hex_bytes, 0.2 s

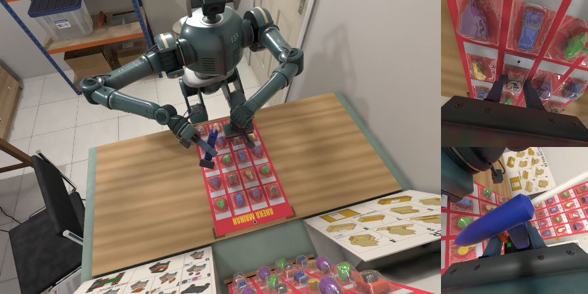R -56 665 375, 76 37 -54, 10 -88 -46, 45. L 28 788 518, -7 97 24, -97 -1 -25, 39. Base. Camera 1661, -4 86 51, 100 5 0

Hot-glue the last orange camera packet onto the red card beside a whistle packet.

8008008008008008009B58177F9841800800800A87800800800
